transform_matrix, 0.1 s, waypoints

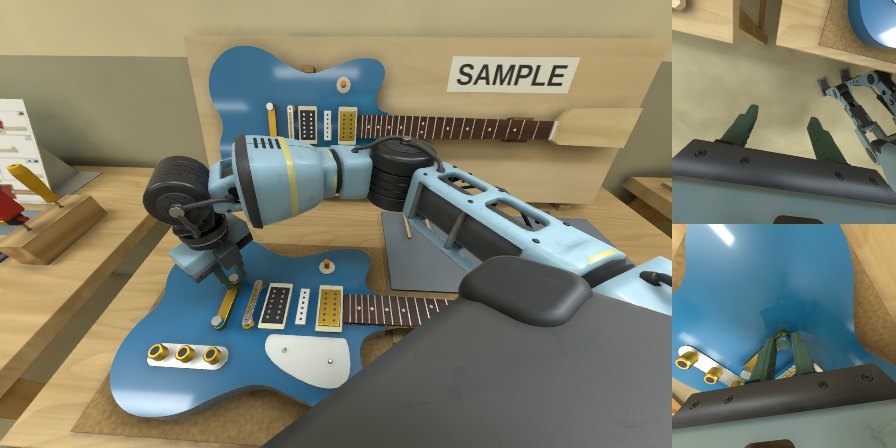R 495 2 918, 0 0 -100, 41 -91 0, 22. L 354 400 1031, 0 0 -100, -59 -81 0, 70. Base. Head -32 45. Camera 187 -43 1303, 60 -37 -71, -53 -85 0
right matrix: 0.914 0.405 0.000 0.495 0.405 -0.914 0.001 0.002 0.000 -0.001 -1.000 0.918; gripper: 0.022
left matrix: 0.806 -0.592 -0.004 0.354 -0.592 -0.806 0.004 0.400 -0.006 -0.001 -1.000 1.031; gripper: 0.070
base: 0.000 0.000 0.000
head: -0.557 0.785

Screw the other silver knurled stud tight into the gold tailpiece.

right matrix: 0.521 0.854 0.000 0.495 0.854 -0.521 0.001 0.001 0.001 -0.001 -1.000 0.918; gripper: 0.000
left matrix: 0.806 -0.592 -0.004 0.355 -0.592 -0.806 0.004 0.400 -0.006 -0.001 -1.000 1.031; gripper: 0.069
head: -0.555 0.785
